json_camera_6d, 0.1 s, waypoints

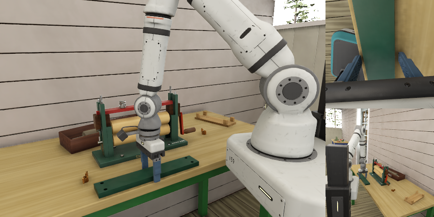R -39 207 730, 2 97 25, -50 -20 84, 73. Base. Camera 390, -2 -97 -24
{"arm": {"position": [-0.039, 0.207, 0.730], "rotation": [-0.865, 0.142, -0.482, -0.502, -0.204, 0.841], "gripper": 0.073}, "base": [0.000, 0.000, 0.000]}

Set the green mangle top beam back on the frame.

{"arm": {"position": [-0.039, 0.207, 0.729], "rotation": [-0.867, 0.138, -0.478, -0.497, -0.209, 0.842], "gripper": 0.047}, "base": [0.000, 0.000, 0.000]}
